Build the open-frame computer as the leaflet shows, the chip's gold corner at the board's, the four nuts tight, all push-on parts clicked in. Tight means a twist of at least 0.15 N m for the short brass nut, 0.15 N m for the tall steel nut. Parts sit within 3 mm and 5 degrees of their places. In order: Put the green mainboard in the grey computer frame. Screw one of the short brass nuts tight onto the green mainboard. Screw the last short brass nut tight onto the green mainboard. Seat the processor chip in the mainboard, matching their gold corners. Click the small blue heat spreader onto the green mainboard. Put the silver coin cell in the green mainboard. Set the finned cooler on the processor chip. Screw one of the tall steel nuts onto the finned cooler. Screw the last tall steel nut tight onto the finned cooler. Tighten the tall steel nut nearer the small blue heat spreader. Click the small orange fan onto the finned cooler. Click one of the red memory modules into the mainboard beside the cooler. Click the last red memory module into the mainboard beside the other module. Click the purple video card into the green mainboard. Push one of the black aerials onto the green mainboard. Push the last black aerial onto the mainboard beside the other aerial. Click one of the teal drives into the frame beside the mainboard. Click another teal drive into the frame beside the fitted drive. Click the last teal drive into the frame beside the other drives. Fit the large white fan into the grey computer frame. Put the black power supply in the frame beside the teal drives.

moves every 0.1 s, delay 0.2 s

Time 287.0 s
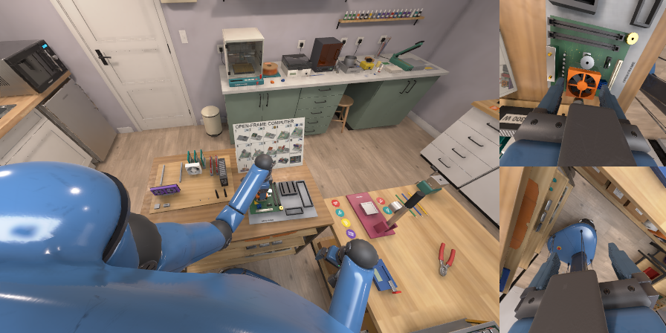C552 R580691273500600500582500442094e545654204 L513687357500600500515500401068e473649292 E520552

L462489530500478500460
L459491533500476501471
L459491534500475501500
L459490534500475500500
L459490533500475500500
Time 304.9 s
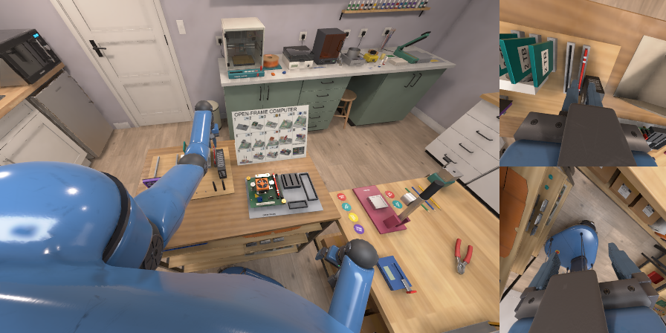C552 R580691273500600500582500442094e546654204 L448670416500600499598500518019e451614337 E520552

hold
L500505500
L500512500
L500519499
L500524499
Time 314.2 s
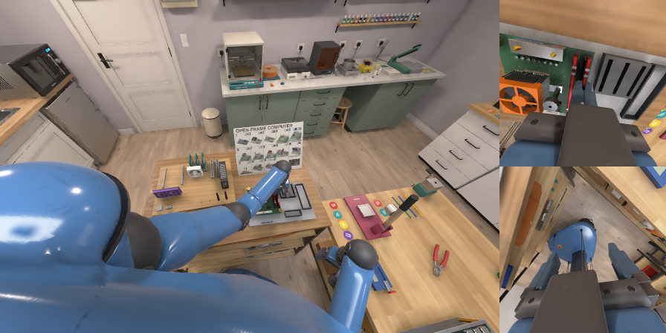C552 R579691273500600500582500442094e545654204 L537710363499600500599501512005e487639301 E520552

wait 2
L500499499
L500501499499501499510
L500501499499501499507
R500500500
hold
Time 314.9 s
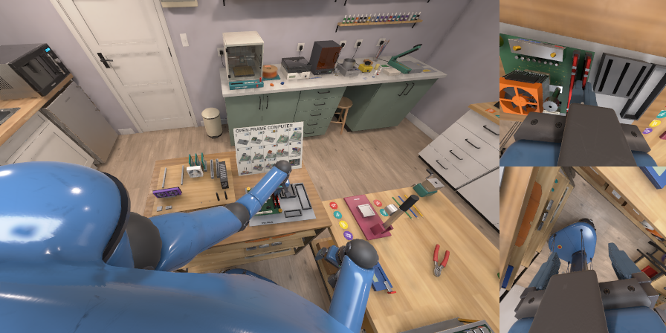C552 R580691273500600500582500442094e546654204 L538710364500600500599500511005e488639302 E520552

hold
hold
hold
hold
hold
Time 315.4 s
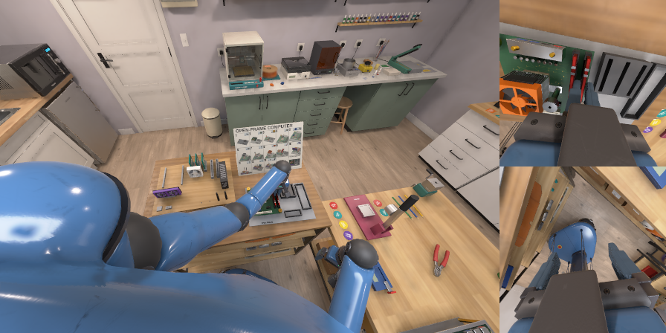C552 R579691273500600500582500442094e545654204 L537710363500600500599500511012e487639302 E520552

L500494500
L500486500
L500477500
L499470500500500501517
L496467500500501501500
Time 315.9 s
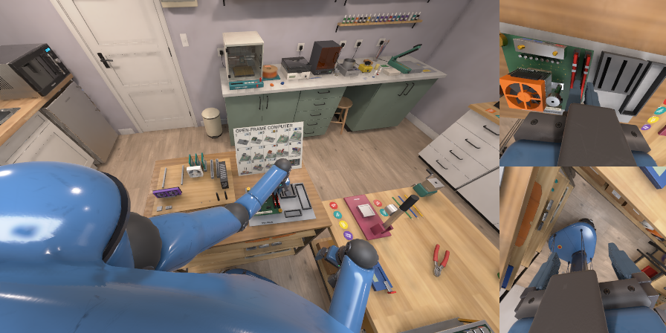C552 R579691273500600500582500442094e545654204 L537702363500600500599500511012e487639301 E520552

L491470500500502500500
L477480500500506500500
L462490500500511500500
L453497500500513500500
L448500500500514500500
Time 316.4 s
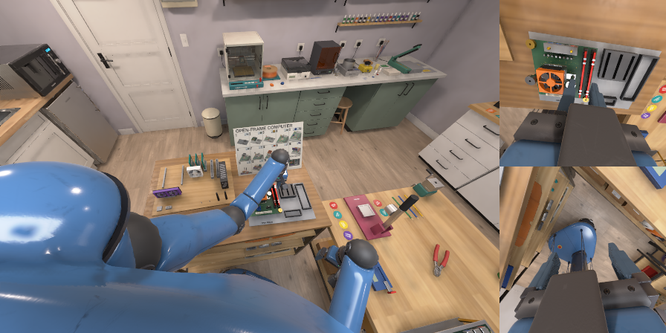C552 R579691273500600500582500442094e545654204 L525691363500600500600500499029e481643299 E520552

L447501500499515501500
L448501500499515501500
L448501500500515501500
L448501500500515501500
L447501500500515500500
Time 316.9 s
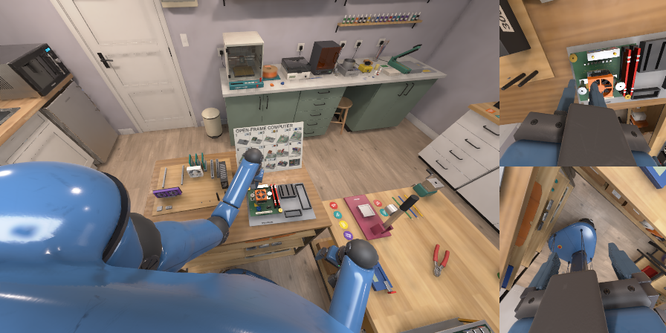C552 R580691273500600500582500442094e546654204 L499691363500600500596500473029e467650292 E520552

L448501501500514500500
L448501501500514501500
L448501500500515501500
L448501500500515501500
L448500500500515501500
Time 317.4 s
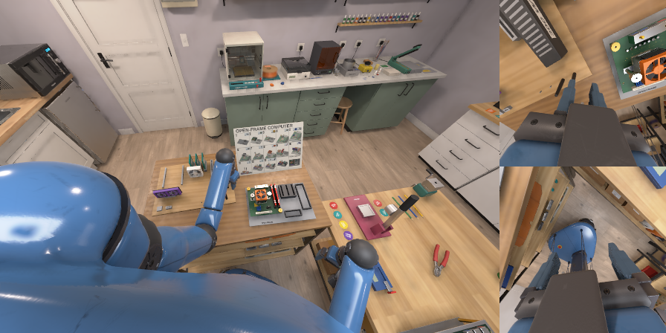C552 R580691273500600500582500442094e546654204 L469691364501600500585499447029e458652287 E520552

L448500500500515501500
L447501500500515501500
L447501501500515500500
L448500501500514500500
L448500501500514501500
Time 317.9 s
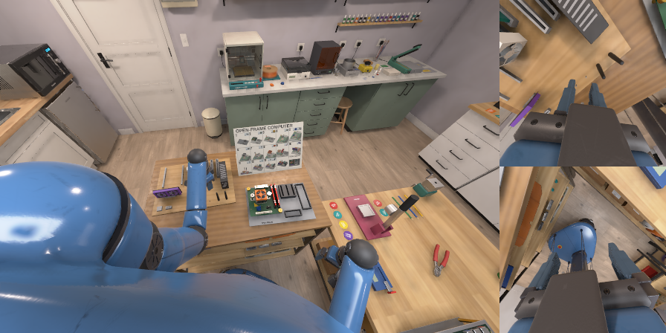C552 R580691273500600500582500442094e546654204 L437692364501600500563499423029e450652287 E520552

L448500501500515501500
L448500500500515501500
L448500500500515501500
L448500501500515501500
L448500501500515501500
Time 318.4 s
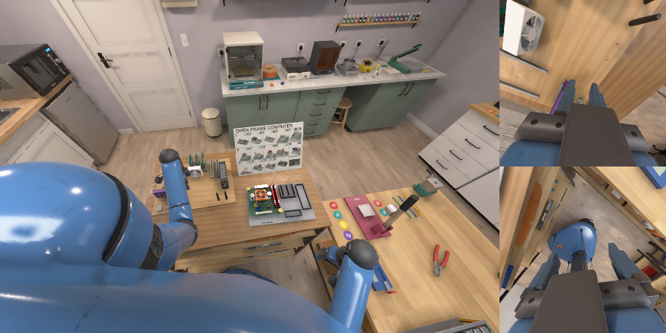C552 R579691273500600500582500442094e545654204 L410692364501600500542499409029e440650292 E520552

L452501501501514500500
L458503500501512500500
L472505500500508501500
L486506500500504501500
L495504500
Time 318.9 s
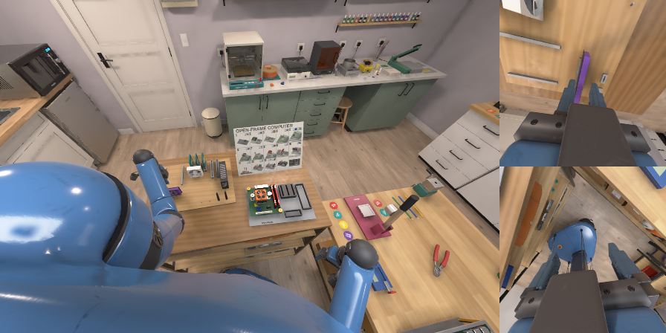C552 R580691273500600500582500442094e546654204 L386694364501600500518500402029e430645297 E520552

L499501500
hold
hold
L500506500
L499513500
